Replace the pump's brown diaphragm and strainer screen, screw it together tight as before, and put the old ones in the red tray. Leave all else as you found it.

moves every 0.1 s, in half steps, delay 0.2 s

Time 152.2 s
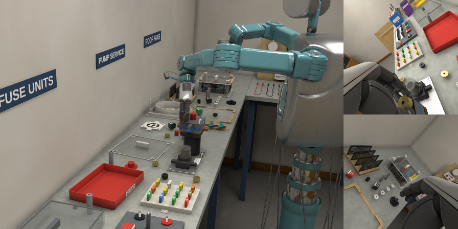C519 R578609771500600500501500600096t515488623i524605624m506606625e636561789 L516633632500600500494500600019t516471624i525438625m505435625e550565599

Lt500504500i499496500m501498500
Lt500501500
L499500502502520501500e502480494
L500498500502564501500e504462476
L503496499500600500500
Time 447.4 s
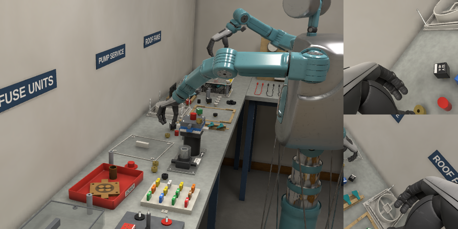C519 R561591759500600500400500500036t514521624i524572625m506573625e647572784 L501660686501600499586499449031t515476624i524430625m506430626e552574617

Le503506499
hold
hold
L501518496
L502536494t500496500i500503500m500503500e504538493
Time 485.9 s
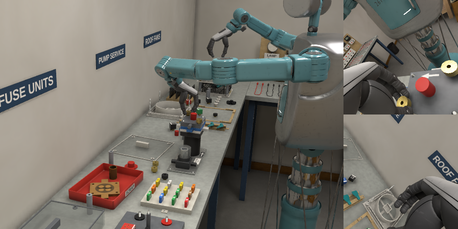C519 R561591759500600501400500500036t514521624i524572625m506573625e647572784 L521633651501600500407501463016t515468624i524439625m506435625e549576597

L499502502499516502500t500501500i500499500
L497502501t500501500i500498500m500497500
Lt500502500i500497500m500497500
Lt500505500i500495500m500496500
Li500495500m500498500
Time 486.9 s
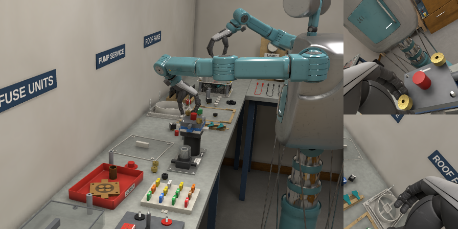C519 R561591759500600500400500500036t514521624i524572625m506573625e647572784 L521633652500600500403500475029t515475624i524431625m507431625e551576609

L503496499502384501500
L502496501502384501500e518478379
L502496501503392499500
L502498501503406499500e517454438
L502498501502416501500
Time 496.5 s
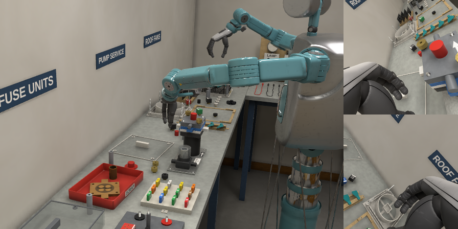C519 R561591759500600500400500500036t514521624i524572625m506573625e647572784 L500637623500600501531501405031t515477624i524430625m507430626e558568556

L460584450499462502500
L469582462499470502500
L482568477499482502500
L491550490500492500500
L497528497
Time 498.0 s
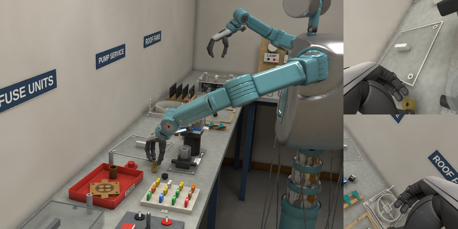C519 R561591759500600500400500500036t514521624i524572625m506573625e647572784 L490670608500600500564500423023t515472624i524434625m507434626e557585560

L500502500t500499499i499501499m500502499
Lt500494498i499502499m499503498
Lt501489496i499504498m499505497
Lt501487497i499505499
Li499506499m500506498
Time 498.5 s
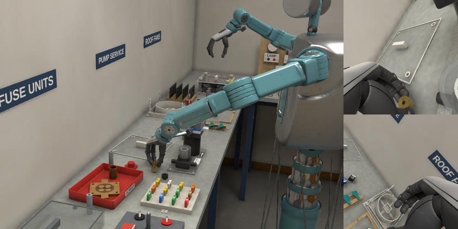C519 R561591759500600500400500500036t514521624i524572625m506573625e647572784 L490672608500600500564500423018t515470624i524437625m506438625e558587560

L500490500t500491498i499505499m500505499
L500474500t500492498m500504499
L501450503500496500500
L506426506500492500500
L513416513500486500500e500412483
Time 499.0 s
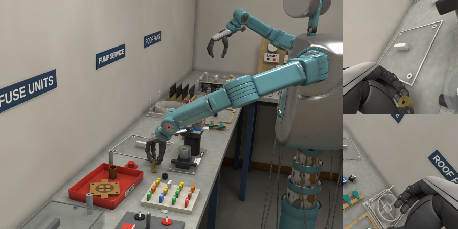C519 R561591759500600500400500500036t514521624i524572625m506573625e647572784 L490669608500600500564500424017t516469624i524437625m506438626e558585560

L521420520500478500500m500505498e496394499
L526424522501472498500t500490497e498388512
L529434520501470498500t500488496i499506498m500506497e504406512
L529444520501470498500e509440503
L528454522501470498500e512470489
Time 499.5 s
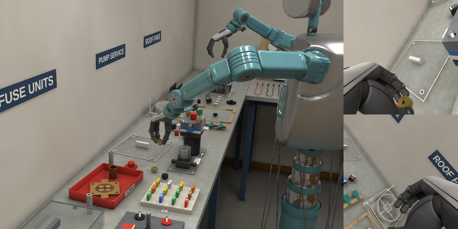C519 R561591759500600500400500500036t514521624i524572625m506573625e647572784 L495648613500600500577500436017t515469624i523437625m506438625e557562557

L530456525501468498500e512498479
L537446534500458500500e512504477
L547436541500446500500e503494497
L556436547500438500500
L557438551500436500500
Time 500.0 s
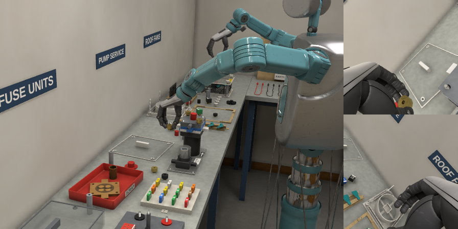C519 R561591759500600500400500500036t514521624i524572625m506573625e647572784 L504635620500600500593499464016t515469624i523437625m506438625e560554555

L561448550500434500500
L561456550500434500500e477460587
L562464553501434498500e479462598
L564472554499432497500
L566486554499430497500
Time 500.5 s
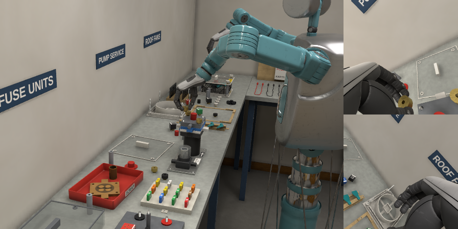C519 R561591759500600500400500500036t514521624i524572625m506573625e647572784 L519620633499600501598501521016t515469624i523437625m506438625e556547568

L564498554501432498500
L555524544501442498500
L541546533500456500500e492530578
L523554519500474500500e494530549
L508546507e495524521
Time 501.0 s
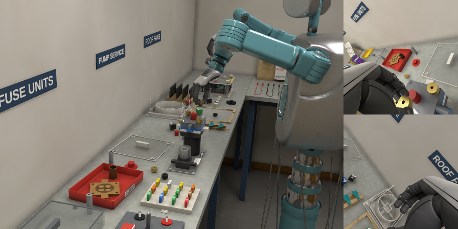C519 R561591759500600500400500500036t514521624i524572625m506573625e647572784 L535621646500600501571500571016t515469624i523437625m506438625e552545594

L502528501t500490497m500505498
Lt500493498i500504499m500504499
hold
Lt500492498
L498500499
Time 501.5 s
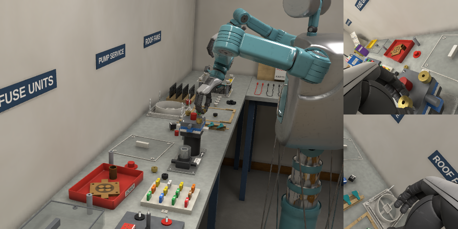C519 R561591759500600500400500500036t514521624i524572625m506573625e647572784 L537629647500600501565500576017t515470624i524437625m506438625e551551601

L500502500
L500504500499500502500
L502506501
L503508499499500502500
L501508498
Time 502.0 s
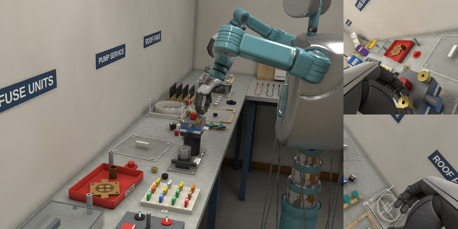C519 R561591759500600500400500500036t514521624i524572625m506573625e647572784 L537629647499600501565500576017t515470624i524437625m506437625e551551601

L500508500
L499508502
L500508500
hold
L500502500
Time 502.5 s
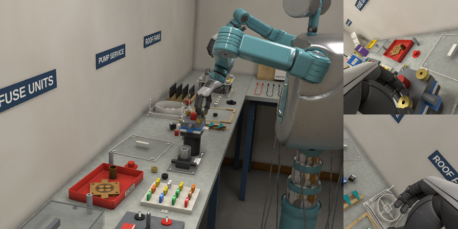C519 R561591759500600500400500500036t514521624i524572625m506573625e647572784 L537632647498600500565501576017t515470624i524438625m506438625e551552602

Lt501491498i499504499
Lm500504498
L500500500t502490498m500505498
hold
hold
Lt501490497i499505498
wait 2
L501500498500516500500t501492498i499503499m500504498
L501502498500536500500
L498502499500566500500
L498502499497594501500i499504499e503476442
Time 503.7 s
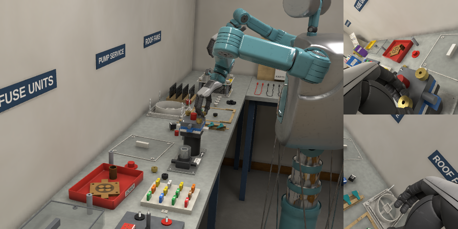C519 R561591759500600500400500500036t514521624i524572625m506573625e647572784 L537632647499600500568501573017t515470624i524438625m506438625e551552601

L498500499497608501500t500490497i499505499
L498502499498612499500t500488497m500504499e511480411
L500502500500612500500t499487496i499507498e514498391
L500502500500612500500i499506498m500505498e517528377
L500502500498612499500
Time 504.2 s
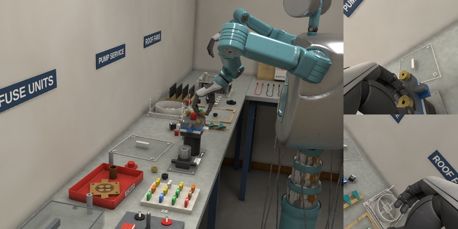C519 R562591759500600500400500500036t514521624i524572625m506573625e648572784 L537632647499600500600501501016t516470624i524438625m506438625e552547585

L501502498498608499500
L500502500500580500500
L498502499502548501500
L498502499500530500500
L500502500500528500500
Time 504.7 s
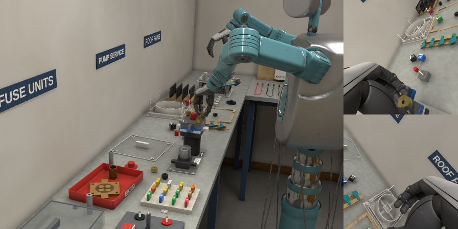C519 R561591759500600500400500500036t514521624i524572625m506573625e647572784 L537632647498600500560501420016t515469624i524438625m506438625e557548564

L500502500500528500500
L500502500498528499500t500490497
L500502500498528499500t500489497m500506498e503458539
L498502499498528499500e501480522
L498502499499530502500
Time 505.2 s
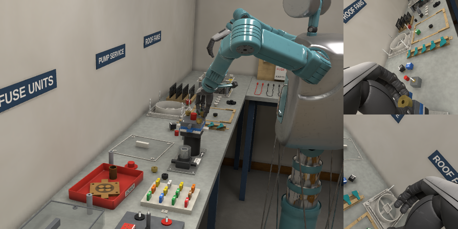C519 R561591759500600500400500500036t514521624i524572625m506573625e647572784 L537632647498600501537501407016t515469624i524438625m506438625e558541567

L499502502500532500500t500490498i499505499m500505499
L500502500500536500500t500488497m500505498
L500502500500536500500t500487496i499505498e491576465
L500502500498536499500i499506498
L500502500498536499500e493560489
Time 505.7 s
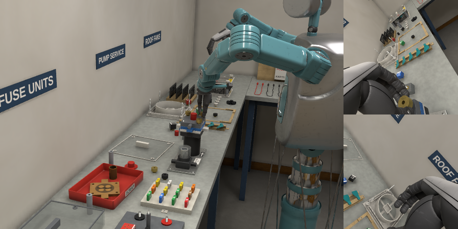C519 R561591759500600500400500500036t514521624i524572625m506573625e647572784 L537632647498600501510501400016t516470624i524438625m506438625e557549564

L500502500497558501500e488574504
L499502497497588501500
L499502497498606499500
L500502500498612499500e473530584
L500502500497614501500
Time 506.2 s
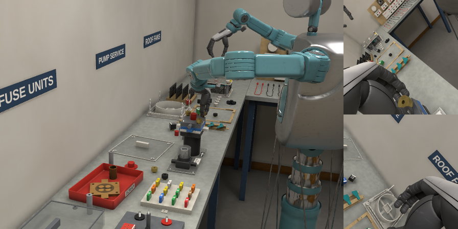C519 R561591759500600500400500500036t514521624i524572625m506573625e648572784 L537632647498600500461499408016t516469624i524438625m506438625e554566564

L500502500497614501500e481506605
L500502500497612501500e487496606
L500502500496612501500e497488602
L501502498495614502500
L501502498497612503500t499489497
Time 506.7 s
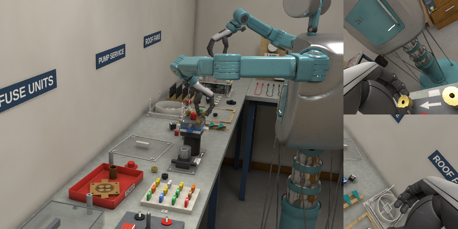C519 R561591759500600500400500500036t514521624i524572625m506573625e647572784 L537632647499600502401499484016t516469624i524438625m506438625e548570588

L501502498497586501500t499495499i499502500m500502500e506488551
L498502499497550501500t500499500i500499500m500499500
L498502499497522503500t500501500
Lt500501500i500498500m500498500
Lt500502500i500498500m500497500
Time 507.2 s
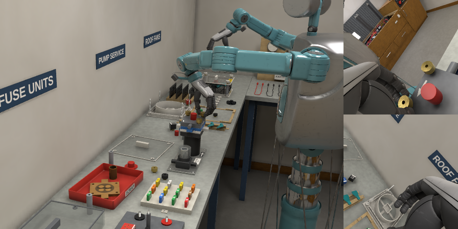C519 R561591759500600500400500500036t514521624i524572625m506573625e647572784 L537632647500600502420499560018t516470624i524437625m506438625e549568604

Lt500503500i500496500m500496500
Lm500496500
L500498500m500497500
L500498500500488500500t500501500i500498500m500498500
L500498500502450501500t500501500
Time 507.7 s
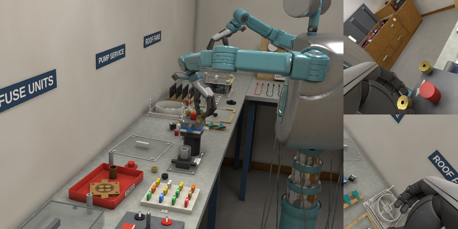C519 R561591759500600500400500500036t514521624i524572625m506573625e647572784 L537632647498600500422498562025t515474624i524433625m506433625e549568605

L501500498503414499500
L499498497503396499500t500501500e494506432
L499498497503394499500
L501496498503394499500e501496410
L503498499503396499500
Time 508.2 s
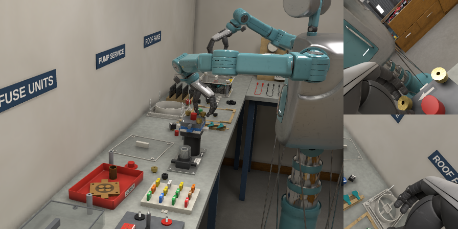C519 R561591759500600500400500500036t514521624i524572625m506573625e648572784 L537632647498600501401498515028t515475624i524431625m506431625e548569596

L501498498503396499500
L501500498503394499500e523484402
L500500500503394499500
L502498501503398499500
L502498501502404501500e525458445
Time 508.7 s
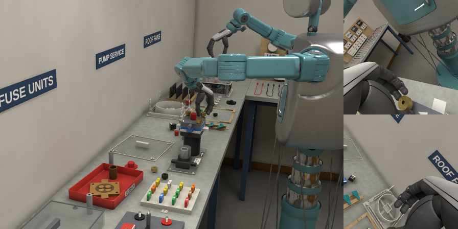C519 R561591759500600500400500500036t514521624i524572625m506573625e648572784 L537632647498600500431499428029t515475624i524431625m506431625e551568571

L502500501502412501500e519432475
L501500503503426499500
L501496503503440499500
L503500499503448499500e506464506
L502500501503450499500e503502492
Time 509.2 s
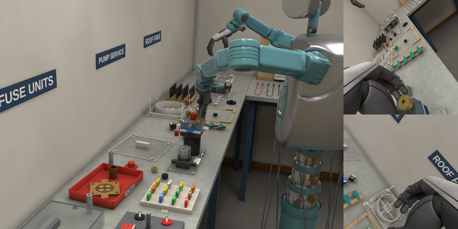C519 R561591759500600500400500500036t514521624i524572625m506573625e647573784 L537632647498600500506500400029t515475624i524431625m506431625e557554560

L502502501501444498500e496548480
L499502502500426500500e493576483
L496498501502410501500
L495494502504400501500
L499500504504396501500e469516572
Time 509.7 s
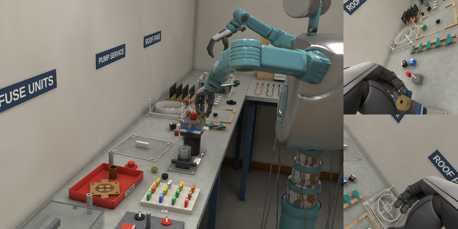C519 R561591759500600500400500500036t514521624i524572625m506573625e647572784 L538632647499600499556499417029t515475624i524431625m506431625e557558559

L497500503502394501500
L497502501500394500500e471510598
L500502500500394500500e478504607
L502504501500394500500
L498504499498394499500e494490599
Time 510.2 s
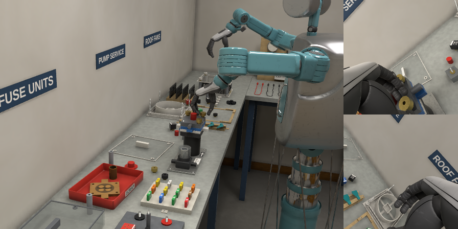C519 R561591759500600500400500500036t514521624i524572625m506573625e647572784 L537631647499600501600501495029t515475624i524431625m506431625e551564575

L498506495499400497500t500497500i500502500e502466592
L498504493501430498500t500496500i500504500e506462557
L499502497501464498500t500496500m500498501
L502500501500486500500t500496500i500504500
Lt500496500i500504500
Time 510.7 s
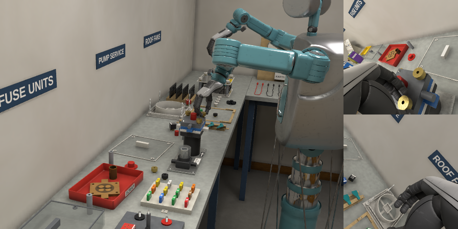C519 R561591759500600500400500500036t514521624i524572625m506573625e647572784 L537632647498600501570501572026t515473624i524433625m506432625e549560598

L500500500t500499500i500501500
Lt500497499m500503499
Lt500495498i499501499m500504499
L498500499500526500500m500503499e501486490
L498500499498568499500i499503500m500502500
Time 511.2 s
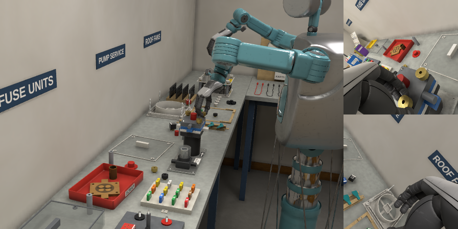C519 R561591759500600500400500500036t514521624i524572625m506573625e647572784 L537632647498600501565501576020t516470624i524436625m506432625e549560599

L501500498498596499500
L501500496498606499500t500494499i500503500e507474424
L499502497498608499500t499493499i500504499
L499502497500608500500t498492498i499505498m500500499e515486401
L499502497500606500500t498490497i499505498m500503498
